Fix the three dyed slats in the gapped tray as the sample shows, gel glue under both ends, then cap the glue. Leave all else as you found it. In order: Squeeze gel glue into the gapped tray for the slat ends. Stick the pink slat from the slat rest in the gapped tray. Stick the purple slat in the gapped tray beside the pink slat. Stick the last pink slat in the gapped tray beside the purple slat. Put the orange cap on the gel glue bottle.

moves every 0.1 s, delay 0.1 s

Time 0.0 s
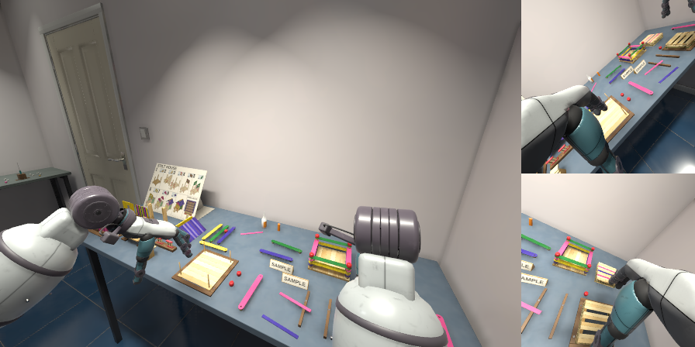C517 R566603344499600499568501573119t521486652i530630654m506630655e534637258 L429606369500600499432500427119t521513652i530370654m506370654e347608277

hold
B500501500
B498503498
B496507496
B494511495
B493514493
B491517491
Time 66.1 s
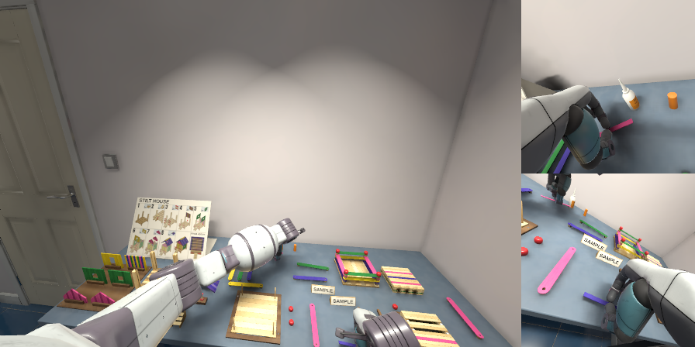C517 R576672354500600500536500593000t524545633i527570635m509554586e587648220 L515671453500600500556500417000t524455633i527431636m509446586e442613356

R500478500 L499479500
R499489500 L500489499
hold
R500500500
hold
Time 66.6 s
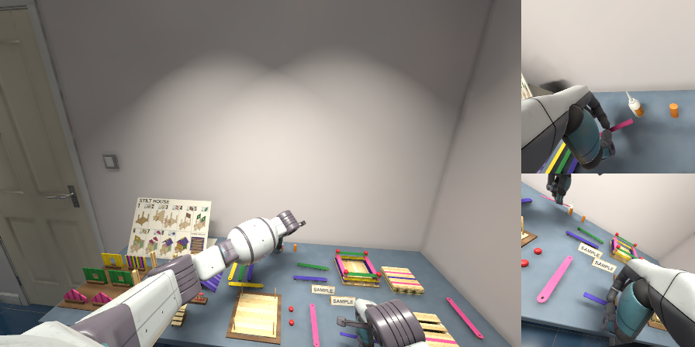C517 R576664354500600500536500593000t524545633i527570635m509554586e588646223 L515664454500600500557500417000t524455633i527431636m509446586e441610357

hold
hold
R512499502 L508497490500503500500
R526498505500499500500e514491500 L518494480500507500500
R540496507500498500500e521486500 L528491470500510500500i501503498m500499499
R550495508500497500500 L534490462500512500500
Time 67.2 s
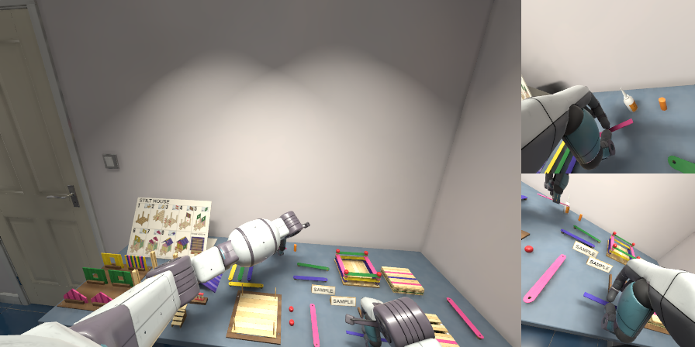C517 R585663356501600500534500594000t524545633i527570635m509554586e594643223 L522661446500600500549500413000t524455633i527431636m509446586e440611356

R555495509500497501500 L537488458500513500500e499503498
R556495509500498501500t501502500m500500499 L538487457499514500500e502502499
R557494509501498500500 L539487457499514500500e506503499
R557495510501497500500 L540488456499514500500e509504499
R558494510500497500500 L540487456500514500500e511503499
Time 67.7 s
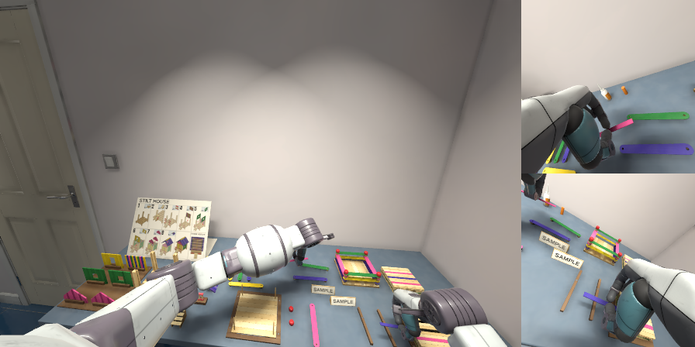C517 R615660361499600499529501596000t524545634i527569635m509554585e605632225 L542655422500600501525501403000t524455633i528431635m509445585e441613355

R557495509500497499500 L538487457500514500500e513503499
R550501508501498499500 L536488459499513500500e515503499
R540508506501498500500 L533489463499512500500e516503499
R523514504 L525491472499509500500e513501500
R508517502 L517495481499506500500
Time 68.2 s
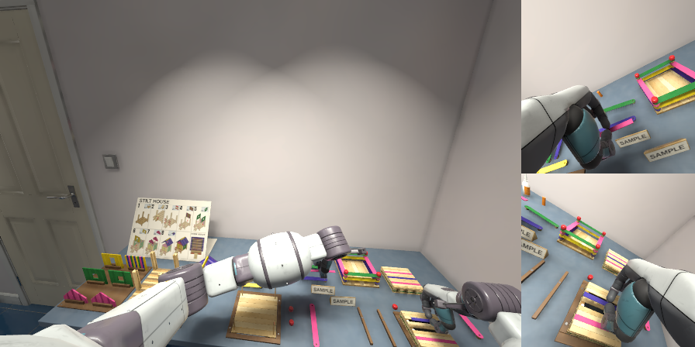C517 R639662365499600500525501597000t524545634i527569635m509554585e610624230 L560648402500600501503501400000t524455633i528431635m509445585e448615355

R498514500 L508498491499503500500
R498505500 L502499498
hold
hold
hold
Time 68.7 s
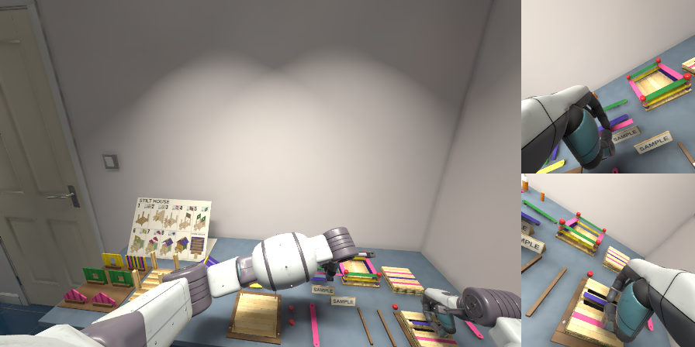C517 R639666365500600500525500597000t524545634i527569635m509554585e610625230 L562648400500600500501500400000t524455633i528431635m509445585e450615355

L500500500
R500504500500500499500
R500510499
R499513498500499500500
R500510499
R500507500
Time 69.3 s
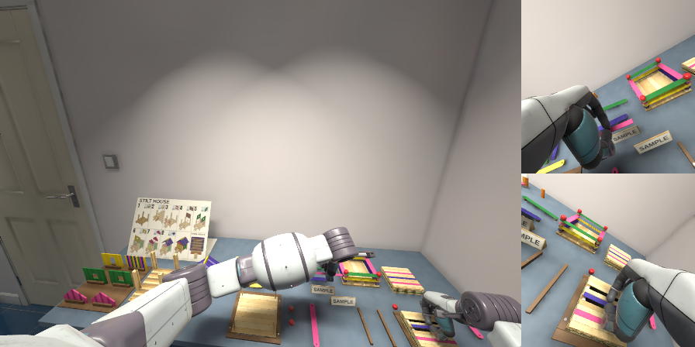C517 R639669364500600500525500597000t524545634i527569635m509554585e609626229 L562648400500600500501500400000t524455633i528431635m509445585e450615355

R499505500
R499504500
R500502500
hold
hold
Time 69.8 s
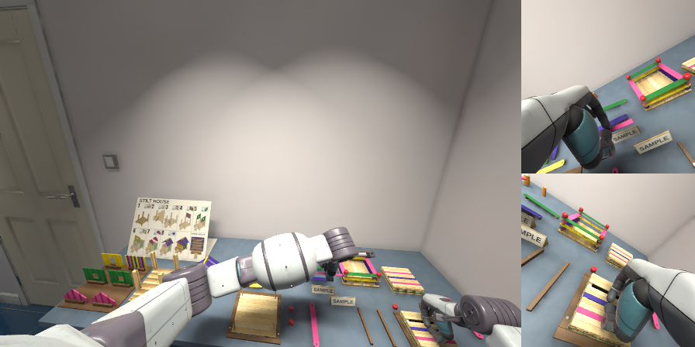C517 R639671364500600500525500597000t524545634i527569635m509554585e608627229 L562648400500600500501500400000t524455633i528431635m509445585e450615355

R500499499
R500497499
hold
hold
R500501500
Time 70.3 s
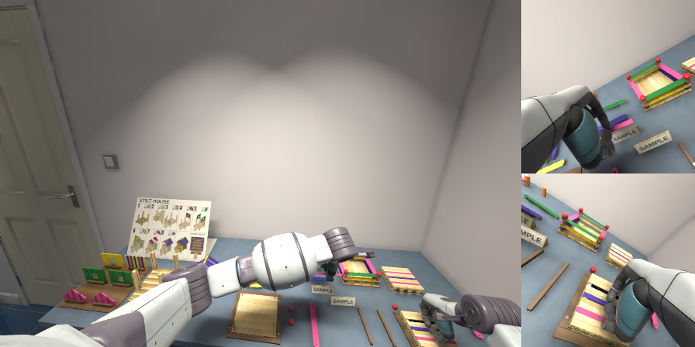C517 R639670364500600500525500597000t524545634i527569635m509554585e608627229 L562648400500600500501500400000t524455633i528431635m509445585e450615355

hold
R500503500
R500503500
hold
hold
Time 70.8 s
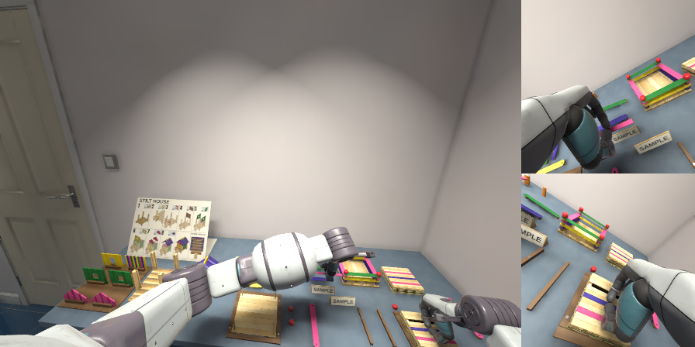C517 R639671364500600500525500597000t524545634i527569635m509554585e608627229 L562648400500600500501500400000t524455633i528431635m509445585e450615355

R500499500
R500497500
R501497500500501499500
hold
R499501500
R499502500
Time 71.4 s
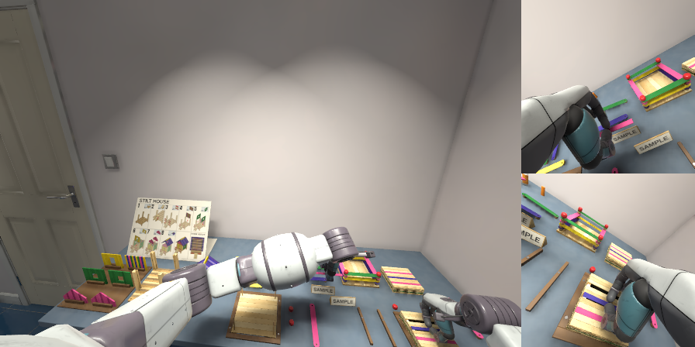C517 R639670364501600500525500597000t524545634i527569635m509554585e608627229 L562648400500600500501500400000t524455633i528431635m509445585e450615355

R500503501
R501503500
R500502500
hold
hold
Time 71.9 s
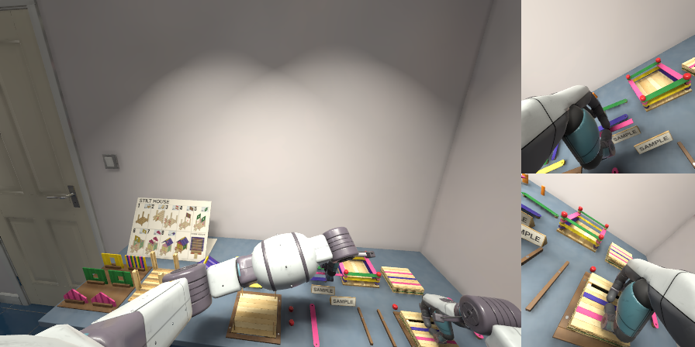C517 R639671364501600500525500597000t524545634i527569635m509554585e608627229 L562648400500600500501500400000t524455633i528431635m509445585e450615355

R500501500
hold
Rt500501500i500499500
Rt500499500i500501500
hold
Rt500498500i500502500
hold
Rt500495500i499504500
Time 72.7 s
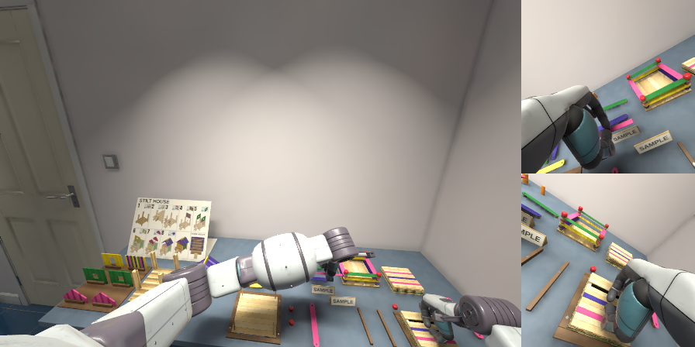C517 R639671364501600500525500597000t524544634i527570635m509554585e608627229 L562648400500600500501500400000t524455633i528431635m509445585e450615355

Rt500494500i499505500
Ri499505500
Rt500496501i499504501
R500500500
R500498500
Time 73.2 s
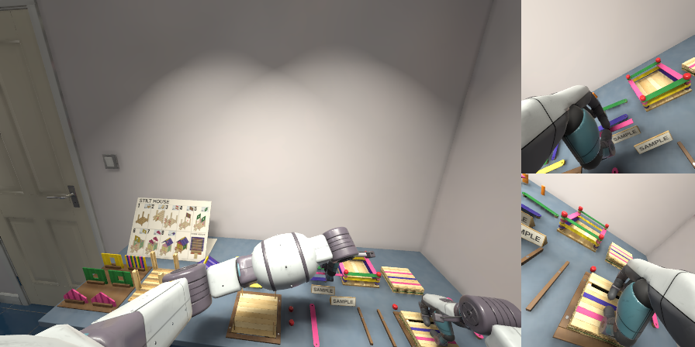C517 R639671364501600500525500597006t524539634i527576635m509554585e608627229 L562648400500600500501500400000t524455633i528431635m509445585e450615355

R500496500t500503500i500500501m499500508
R500496500t500508499i500495500
hold
Ri501494500
Rt500503500i500495500
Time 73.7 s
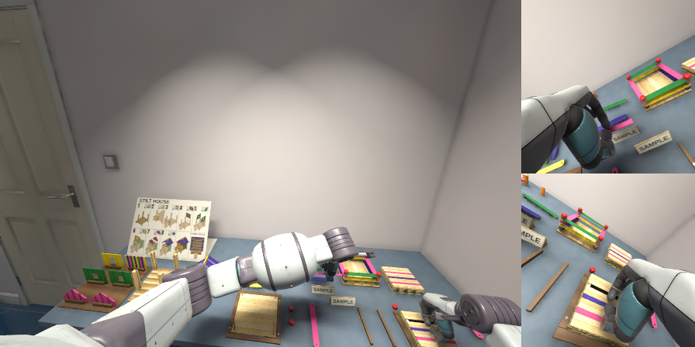C517 R639670364501600500525500597000t524545633i527572636m508554593e608627229 L562648400500600500501500400000t524455633i528431635m509445585e450615355

Ri501495500
Rt500503500i500495500
Rt500504500i500496500
Rt500504500
R500502500t500501499i500498499
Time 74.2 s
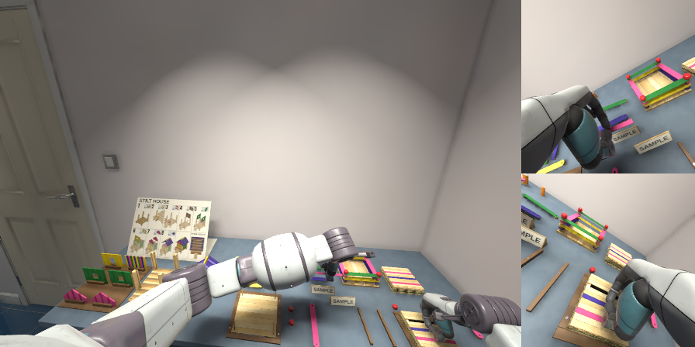C517 R639670364501600500525500597000t524549634i527566636m508554593e608627229 L562648400500600500501500400000t524455633i528431635m509445585e450615355

R500504500t501502499i501497498m500500497
R500505500m501499496
R500504500m501500496
R500504500t500502499m500500496
R500502500
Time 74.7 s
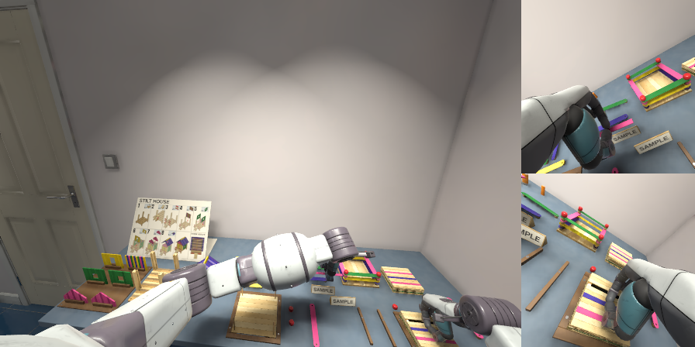C517 R639671364501600500525500597000t524549633i528565635m509554588e608627229 L562648400500600500501500400000t524455633i528431635m509445585e450615355

R502492499t500499499i499502500m499500500
R506481498t500494500i498508500m500500504
R519472495t500490501i498512500m500500506
R529471492t500492500m500500503
R530475492m500500502
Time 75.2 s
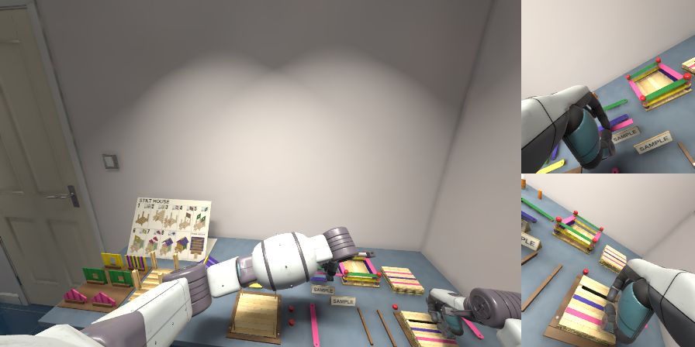C517 R646661362501600500525500597004t524540634i526576635m508554592e612623228 L562648400500600500501500400000t524455633i528431635m509445585e450615355

R523482495
R512491497
hold
hold
hold
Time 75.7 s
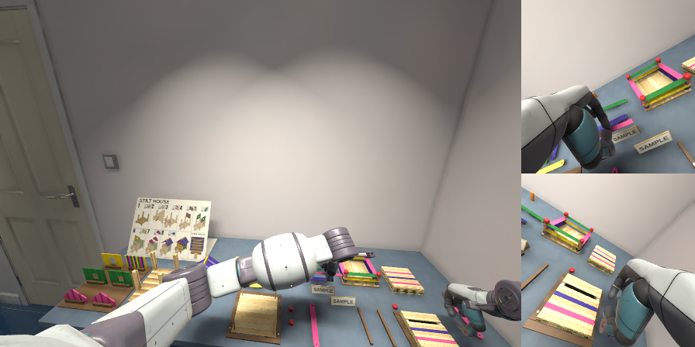C517 R652656360501600500525500597007t524539633i526578635m508554593e615620228 L562648400500600500501500400000t524455633i528431635m509445585e450615355

R503496488501502500500 L513502495
R506493473503505499500 L526504491
R510491458505507498500 L541506485
R512489449506508498500 L550506481e547504493
R513487444506509497500e509512439 L556507479e552502491
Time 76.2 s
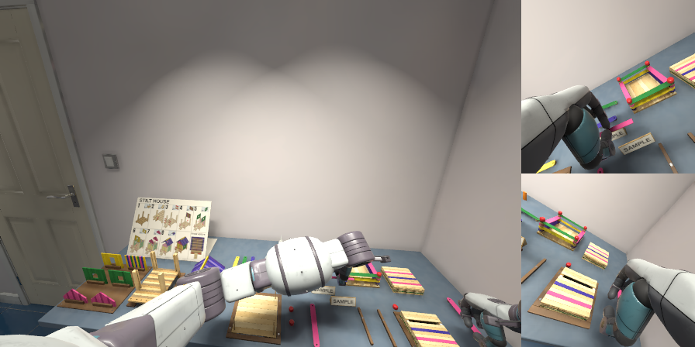C517 R656652345504600506534493594006t524539633i526578635m508554593e618626210 L578650394500600500500500400000t524455633i528431635m509445585e465617352

R512486442506509497500 L557507480e554501488
R512486442506509498500 L557509480e554500485
R512486442506510498500 L557509480e554498483
R512486441506510497500 L557508480e554495482
R513487441505509497500 L557508479e554494479
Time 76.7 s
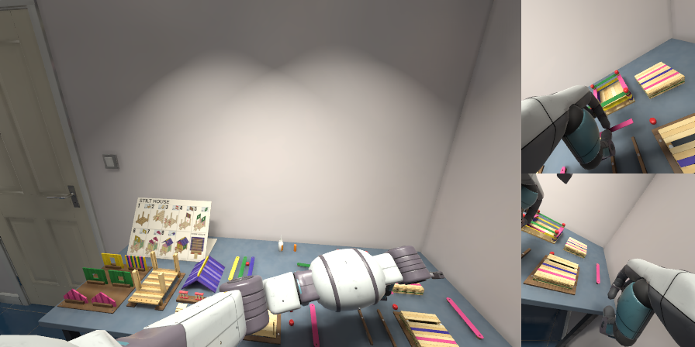C517 R661645317512598516548481585006t524539633i526578635m508554593e619630183 L605654384499600500501500400000t524455633i528431635m509445585e488617346

R513487441505509498500 L557508479501499499500e554491476
R513486443506510498500 L556509480e553488474
R512488446506509497500 L551512482
R510489451505508497500 L541517485
R508491463503506498500 L524521491
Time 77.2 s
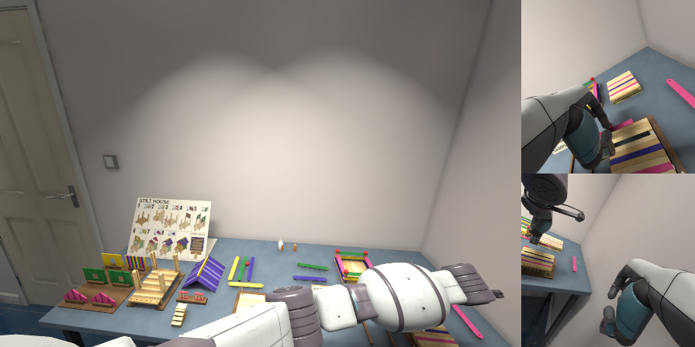C517 R668637285521595524561468572006t524539633i526578635m508554593e614628146 L636660373499600500502500400000t524455633i528431635m509445585e521610330

R505494475502504499500 L508521498
R502498488 L500514502
R500500497500501500500
hold
hold
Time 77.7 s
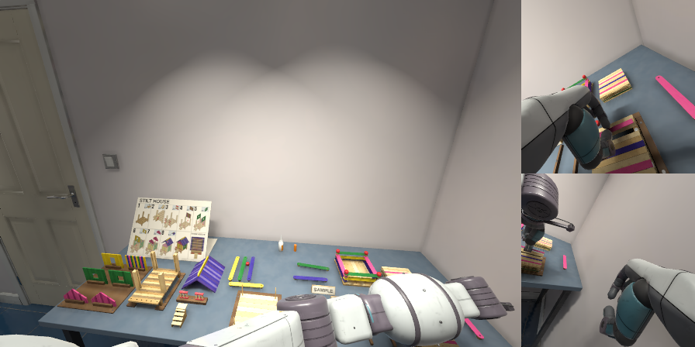C517 R670635278523594526564465569006t524539633i526578635m508554593e612626139 L638666372500600501502501400000t524455633i528431635m509445585e524611327

L500501500
hold
hold
L500501500
hold
hold
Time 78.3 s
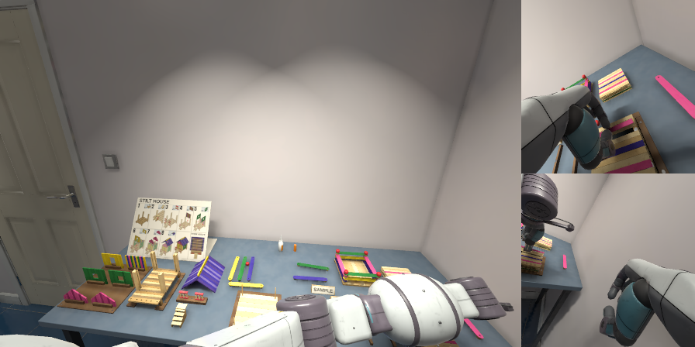C517 R670635278523594525564466569006t524539633i526578635m508554593e612626139 L638666372500600501502501400000t524455633i528431635m509445585e523611327

hold
L500506498499501500500
L500511496
L500511497499501500500
L501506498500501500500
L500504500
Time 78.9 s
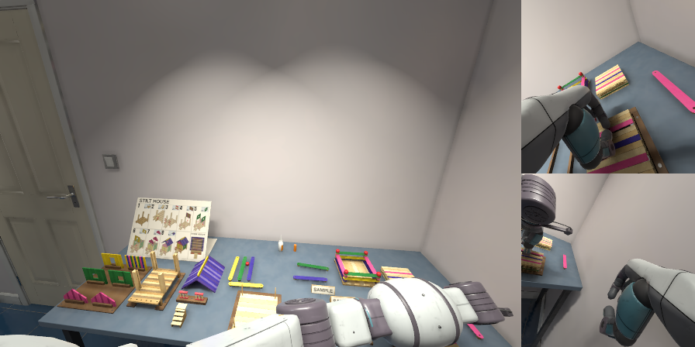C517 R670635278523594525564466569006t524539633i526578635m508554593e612626139 L638670371500600500500500400000t524455633i528431635m509445585e523613326

L500504500
L500503500
L500502500
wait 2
L500503500
L500504500
hold
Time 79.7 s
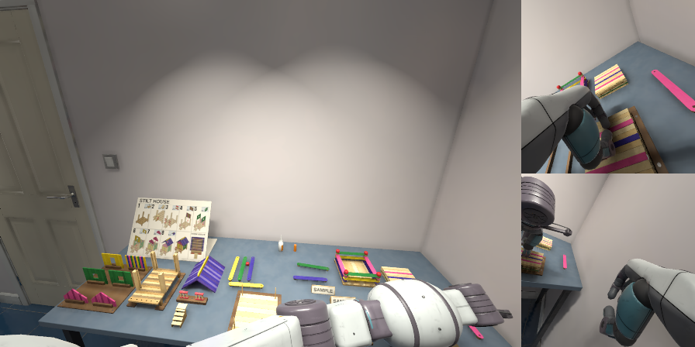C517 R670635278523594525564466569006t524539633i526578635m508554593e612626140 L638671371500600500500500400000t524455633i528431635m509445585e523613326

hold
L500503500
Lt501498500i500502500
Lt500499500i500501500
Lt500501500i500499500
hold
Lt500502500i500498500
hold
Lt500505501i499496501
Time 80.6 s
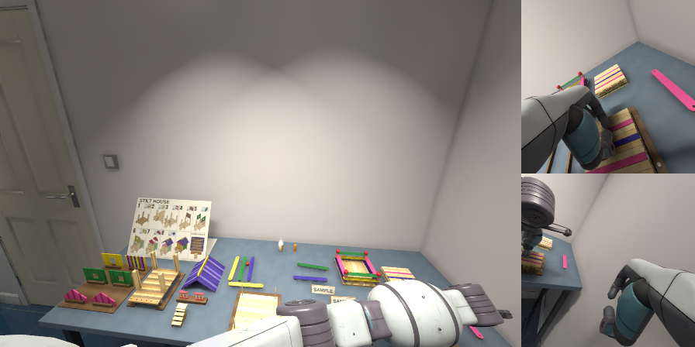C517 R670635278523594525564466569006t524539633i526578635m508554593e612626140 L638671371500600500500500400000t524456633i528431634m509445585e523613326

Lt500506501i499495501
Li499495501
Lt500505501i500495501
L500502500
L500499500
